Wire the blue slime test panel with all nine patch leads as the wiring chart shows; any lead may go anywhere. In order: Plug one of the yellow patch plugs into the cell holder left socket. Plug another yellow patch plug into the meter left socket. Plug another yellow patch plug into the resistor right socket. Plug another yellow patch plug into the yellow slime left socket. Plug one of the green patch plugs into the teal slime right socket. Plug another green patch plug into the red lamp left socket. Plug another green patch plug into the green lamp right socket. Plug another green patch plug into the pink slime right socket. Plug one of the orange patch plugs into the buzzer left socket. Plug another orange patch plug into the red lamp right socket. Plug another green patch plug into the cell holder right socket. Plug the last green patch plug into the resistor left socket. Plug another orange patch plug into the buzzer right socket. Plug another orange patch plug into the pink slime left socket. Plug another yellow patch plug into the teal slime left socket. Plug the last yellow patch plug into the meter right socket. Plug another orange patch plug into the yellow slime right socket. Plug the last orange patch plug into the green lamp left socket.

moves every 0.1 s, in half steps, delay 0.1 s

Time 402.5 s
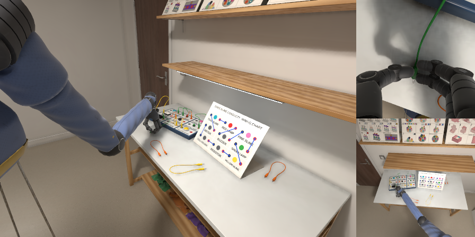C525 R458667556501600502586501449003t500486658i515511660m485511660e428614426

R512404517521492493500t500504498m500496498
R517392524527490491500i500497498
R524394531533488488500t500505497
R531404541537488488500
R539424554539488485500t500505498
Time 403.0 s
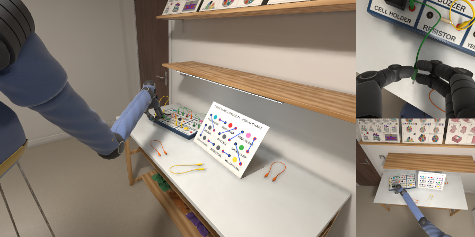C525 R463642563507596526590505457002t500486658i515510660m485511660e429616423

R549448569540488483500
R556474578540488483500e554492494
R558496580540488483500e562490493
R555514574536488484500e559492489
R546532561531490486500e549496488
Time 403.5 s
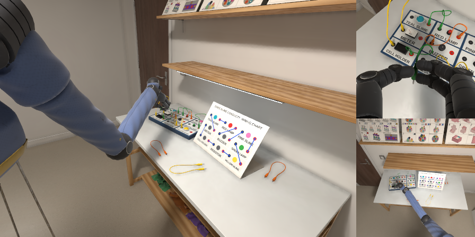C525 R477633584516580558595504469002t500486658i515510660m485511660e442614422

R534548544525494489500
R524560531521496491500
R517564522517496492500
R516558516513498494500
R511546511509498495500
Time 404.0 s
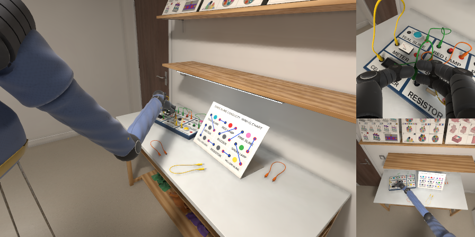C525 R485648595519567571597500474002t500486658i515510660m485511660e448614419

R507532505
R504518502504500498500
R500506500
hold
hold
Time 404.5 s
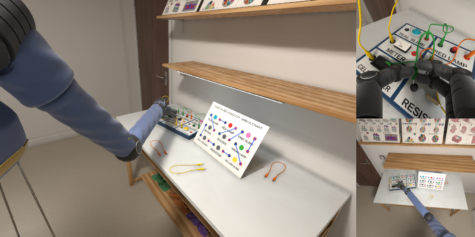C525 R486654597520564574597499475002t500486659i515510660m485511660e448614419

hold
R504506498e509490509
R508514499
R506514497
R497512494
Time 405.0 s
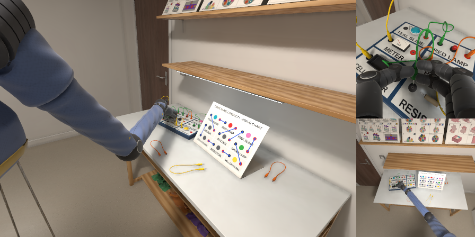C525 R488657597520564574597499475002t500486659i515510660m485511660e449613419

R495508493
R495506491
R495506489
R494508485
R495504489
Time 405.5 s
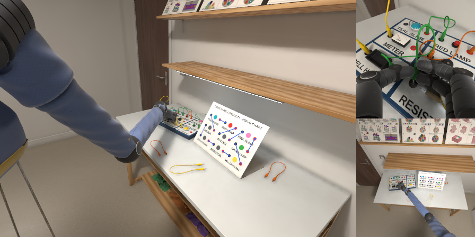C525 R487660594520564574597499475002t500486659i515511660m485511660e448615417

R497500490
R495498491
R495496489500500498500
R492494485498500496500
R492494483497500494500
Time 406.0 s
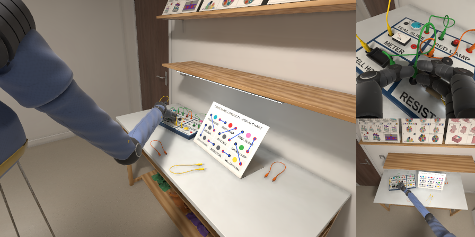C525 R486659593521564574597498474003t500486660i515511659m485511661e448616415

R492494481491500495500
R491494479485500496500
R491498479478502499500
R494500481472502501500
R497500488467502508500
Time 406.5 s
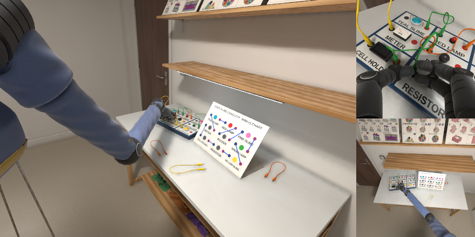C525 R484657589523572566596493474001t500485660i515510658m485507658e449615416

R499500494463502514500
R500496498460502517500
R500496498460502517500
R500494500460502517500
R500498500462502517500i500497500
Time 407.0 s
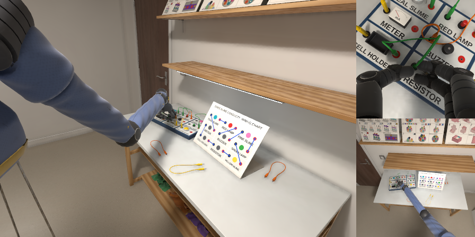C525 R485658588511593535597498475001t500486659i515510658m485507658e445600437

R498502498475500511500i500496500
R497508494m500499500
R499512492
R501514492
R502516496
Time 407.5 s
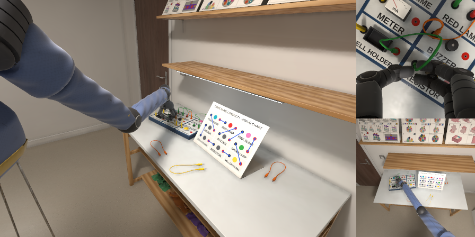C525 R484659587506596526597501475000t500486659i515510657m485506658e445594445

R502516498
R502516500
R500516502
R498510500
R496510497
